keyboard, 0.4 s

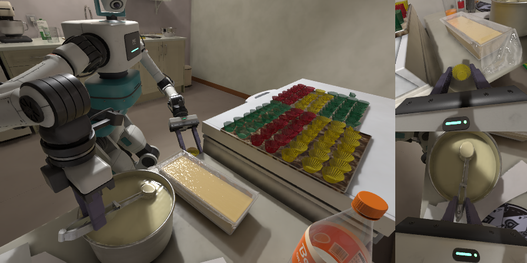R -195 365 250, -5 100 2, 80 5 -60, 26. L 3 499 654, 33 55 -77, -92 0 -39, 56. Camera 522, 2 52 85, 100 -5 0

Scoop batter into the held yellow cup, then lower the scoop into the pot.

R> a2 r6 s3 i3 l2 x26 L> x1
